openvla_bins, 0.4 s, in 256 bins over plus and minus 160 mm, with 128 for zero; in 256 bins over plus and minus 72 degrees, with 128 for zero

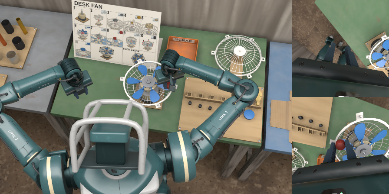R 100 -53 1579, 4 43 90, -95 30 -10, 27. L -264 -14 1510, 3 42 91, 88 -44 18, 29. Base. Camera 1574, -4 -43 -90

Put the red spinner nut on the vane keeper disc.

69 103 138 127 108 86 2 128 128 128 128 128 128 68 128 128 128
